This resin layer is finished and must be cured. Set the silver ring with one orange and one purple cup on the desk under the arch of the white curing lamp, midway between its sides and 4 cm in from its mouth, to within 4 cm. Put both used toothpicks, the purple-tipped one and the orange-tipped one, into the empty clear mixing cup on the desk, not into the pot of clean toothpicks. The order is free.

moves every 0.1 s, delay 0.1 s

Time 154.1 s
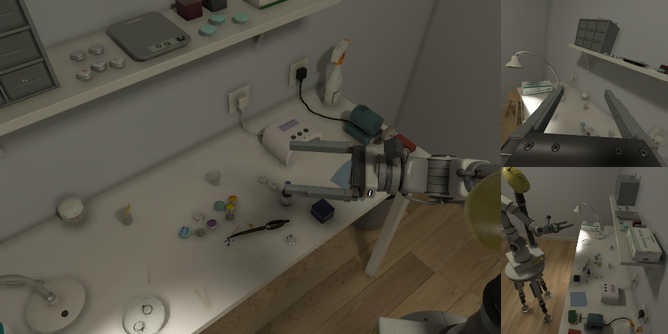C547 R514628373402507517516483597080e608573301

hold
R500502501499501498500
R500505502498502496500
R500511503497504492500
R500517505495506488492
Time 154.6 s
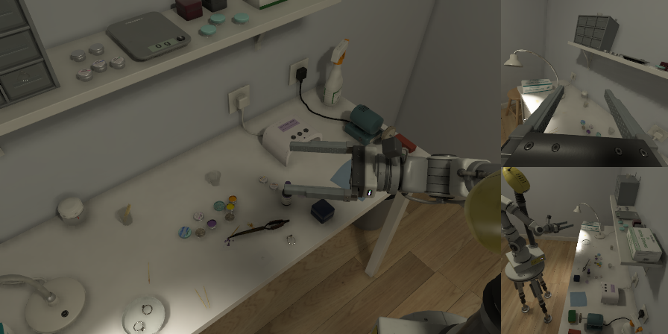C547 R514629373402510519517484597080e608573300

R500521507493507484500
R501523508492508483500
R501524509491509483500
R501526508491509483500
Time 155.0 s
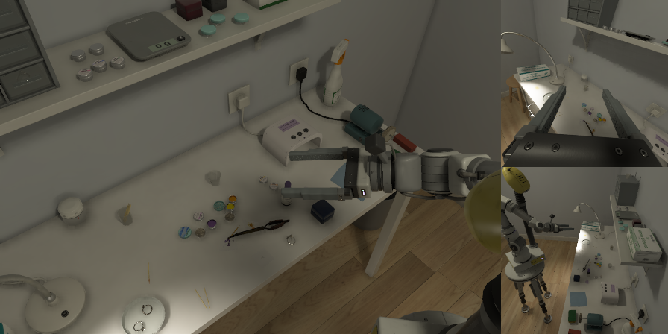C547 R514637376409531525523489597072e610573297

R501527509491509483500
R502529509491508484500
R502530510490509485500
R503533511489509485491
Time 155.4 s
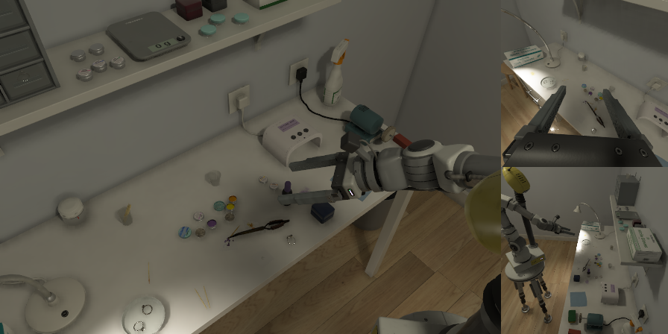C547 R515646379419551530531495595072e608573298

R502534511490510485500
R503537512490510485500
R504540512489511486500
R505544514489512487492
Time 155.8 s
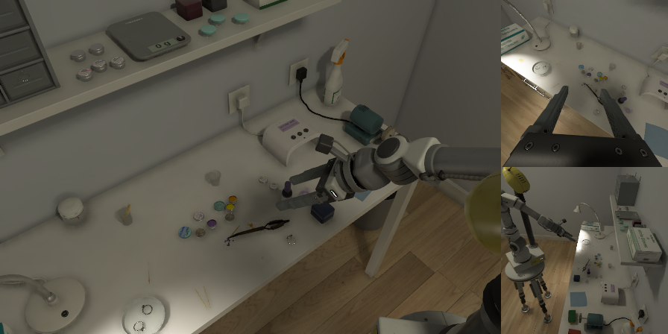C547 R516661383437571530544501590063e602572305

R506550514489513489500
R506554515490514491500
R508557515492515493500
R508557515495516495491
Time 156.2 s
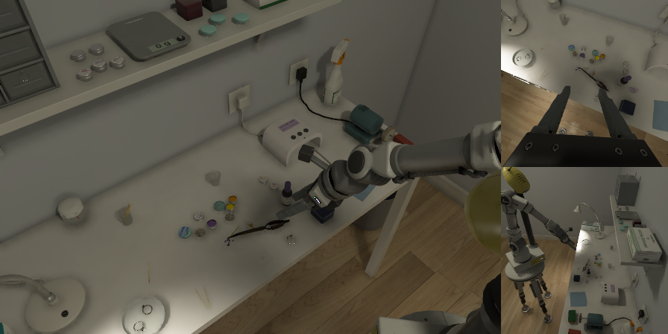C547 R518681389452583528559506580055e594572321

R508557514499516498500
R509557514502517501492
R510556514506517502500
R510553513509517503500e477529557
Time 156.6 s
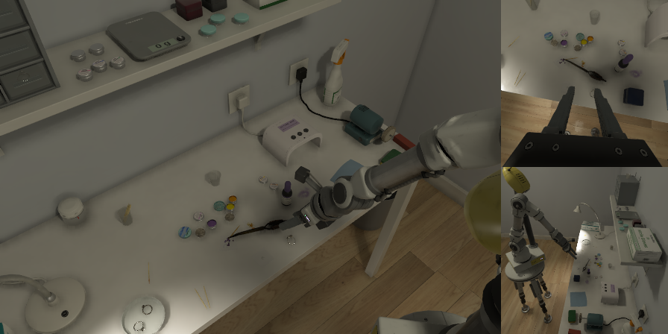C547 R521702395460584537575506566038e585577338

R509548510512514504500e479535560
R509540508512512504500e480538555
R506528505510509503500
R503517504508506502500
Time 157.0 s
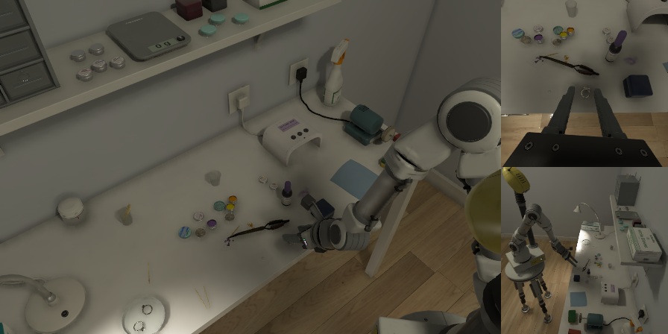C547 R524720398465576555585502552038e577589360

R502509502
hold
R500501500501501500500
hold
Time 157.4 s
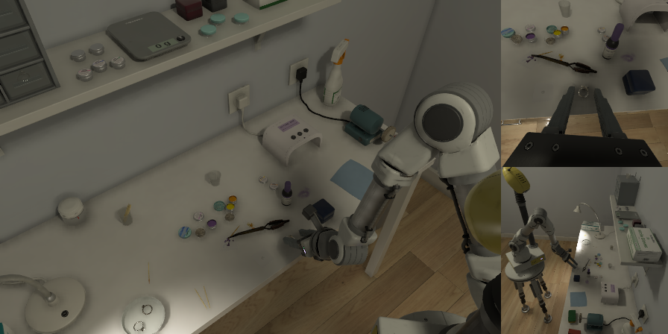C547 R525723399466573560587500549038e572596367

hold
hold
R500500501
R499501502
R498503503
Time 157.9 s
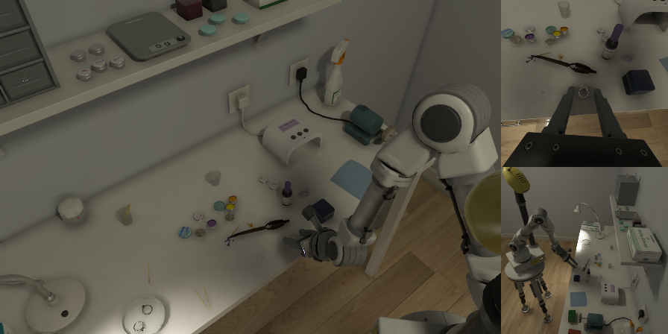C547 R525723399467572561588500548038e572596367

R497504503
R497504503
R498504503
R498504503
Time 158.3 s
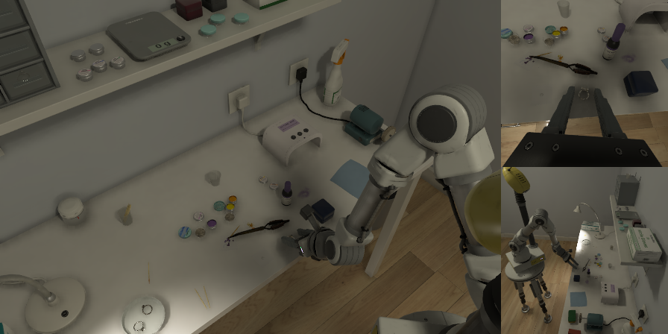C547 R524725400467572561588500548038e571597368

R498505503
R498505502
R499506501
R500505501
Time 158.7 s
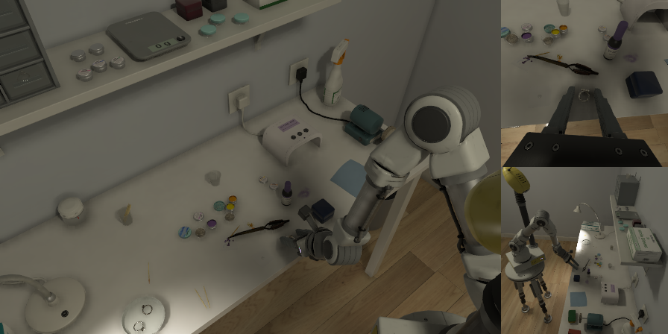C547 R523726401467572561588500548038e570599369

R500505501
R500504501
R500504500
R500504500
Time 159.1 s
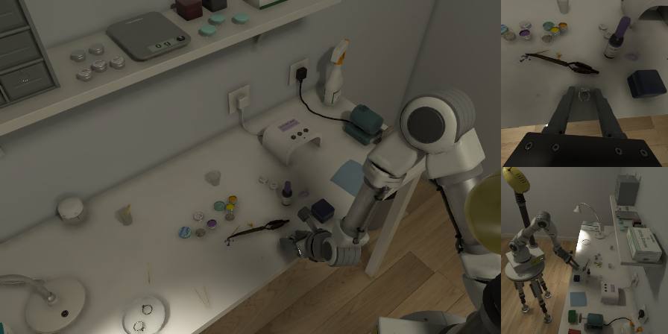C547 R523728401467572561588500548038e570601371

R500504500
R500504500
R500500500
hold
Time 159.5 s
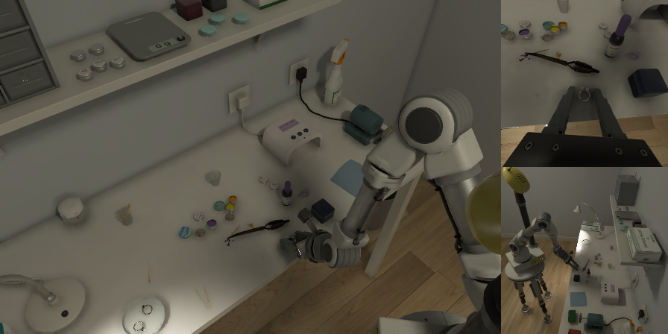C547 R523729401467572561588500548038e569602372

hold
hold
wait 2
R500500500500500500480
hold
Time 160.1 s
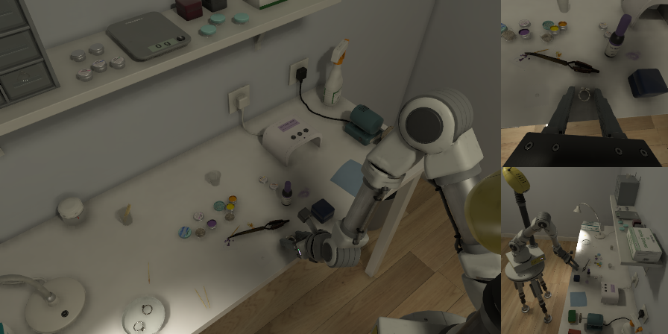C547 R523729401467572561588500548038e569602372

hold
hold
R500500500500500500492
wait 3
R501492501
R501482504
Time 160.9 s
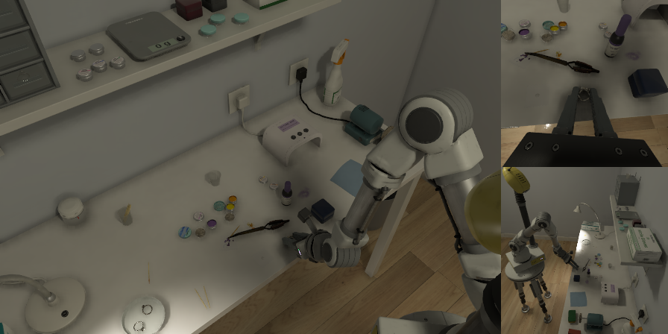C547 R523729401467572561588500548022e569602372

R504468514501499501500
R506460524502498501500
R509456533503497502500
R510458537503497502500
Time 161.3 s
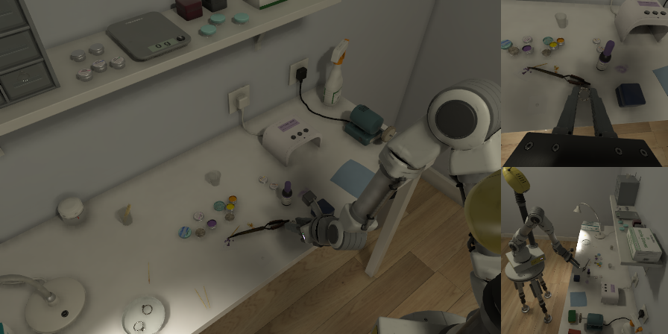C547 R525717407465571561587500549022e576593365

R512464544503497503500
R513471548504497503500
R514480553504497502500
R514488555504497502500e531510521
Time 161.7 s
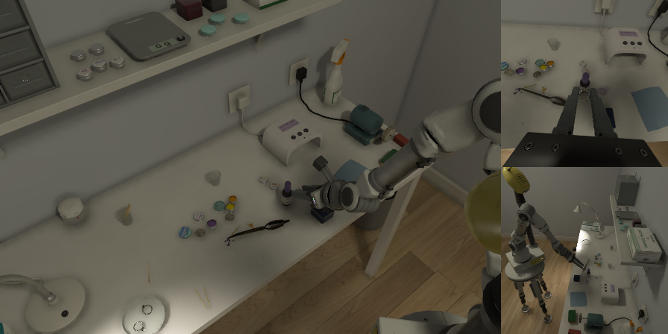C547 R530704424461567563585500553016e588586360

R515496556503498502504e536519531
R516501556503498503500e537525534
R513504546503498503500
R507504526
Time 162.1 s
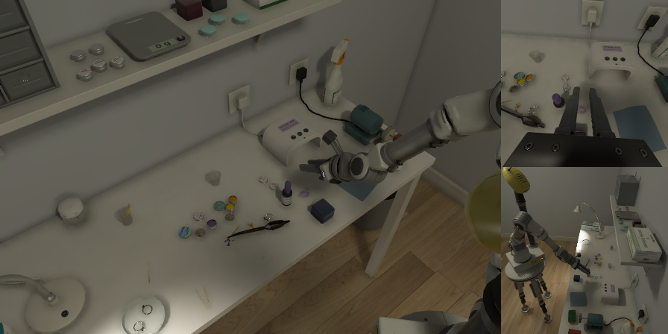C547 R536702445457564564583500555019e601592369

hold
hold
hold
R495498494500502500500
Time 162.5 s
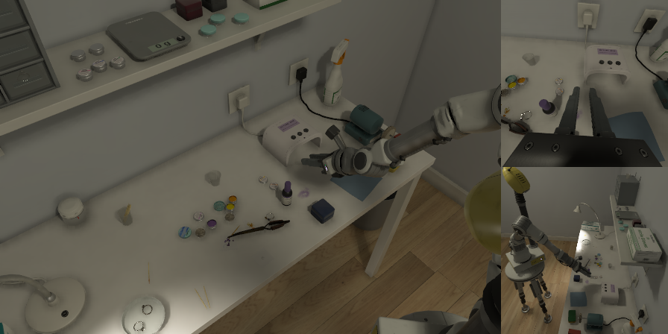C547 R537703449456562565583500556019e605596374

R489496487499505499500
R481496479497511498500
R478497476496516497500
R476498474495520497500
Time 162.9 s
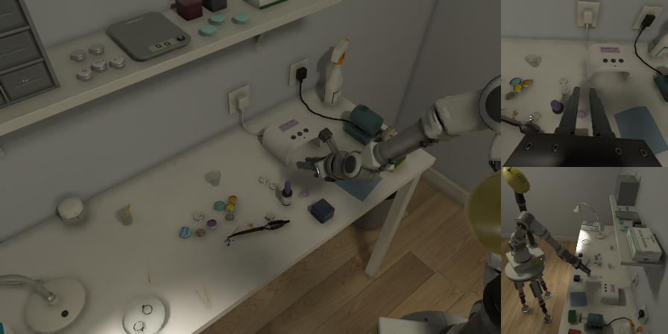C547 R534702445460564566586500551019e598593370

R477499473495522497500
R477500473495522498500
R476501472494522498510
R477504472494522499500
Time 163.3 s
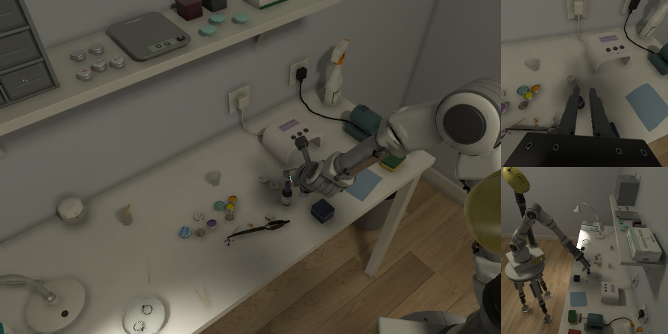C547 R523701434483569570597500523020e576589359

R478509473494522499500
R480516475494522499500
R482522477493522500500
R486528481493522501500
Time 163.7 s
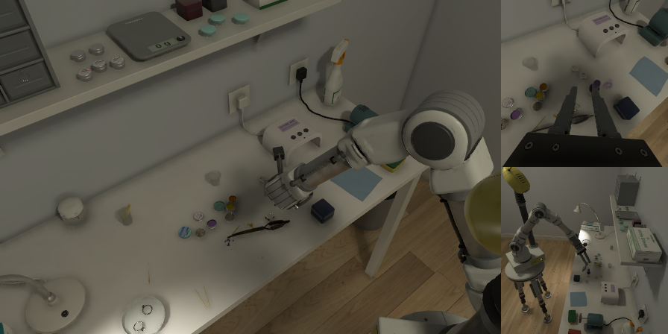C547 R515705424503575566600500495029e564592356

R490531485494521501500
R493534491495519501500
R496534494496516501500
R499528498497510501500
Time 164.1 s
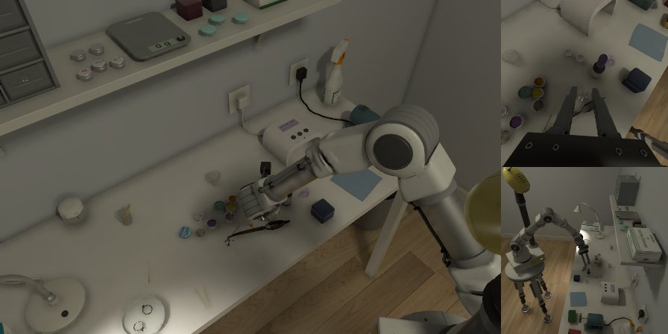C547 R511717419519580557595500468029e554602361

R499520499
R500510500500501500500
hold
hold
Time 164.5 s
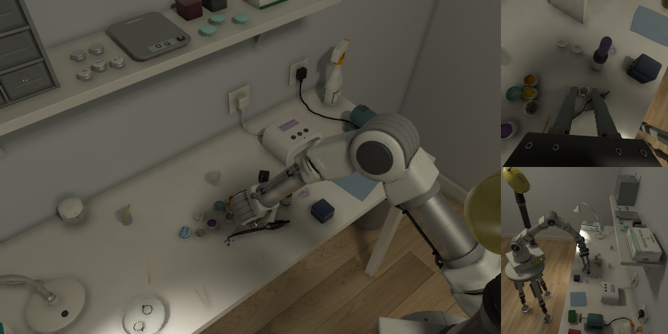C547 R510724419522581554593500463029e550609364

hold
hold
R501503504
R502506507
R503510509
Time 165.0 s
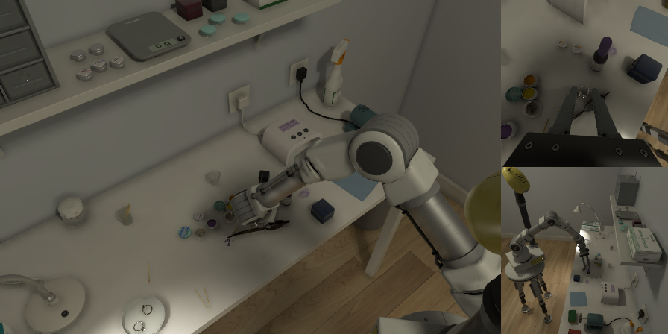C547 R511725419522581555593500462029e549609364

R502511507
R501510504
R500507501
R500504500
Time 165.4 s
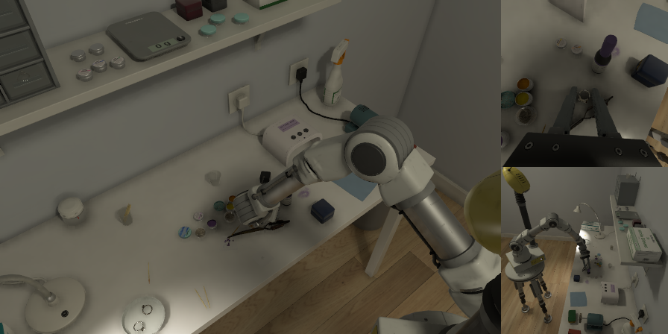C547 R512728422522581554593500462029e549612366

hold
hold
R500500500500500500491
hold
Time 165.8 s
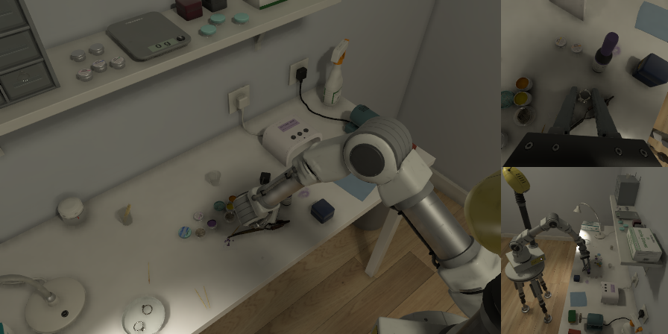C547 R511729422522581555593500462027e548612366

hold
R500500500500500500495
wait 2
R501491500
R501479500500498500500
R501462501502493499500
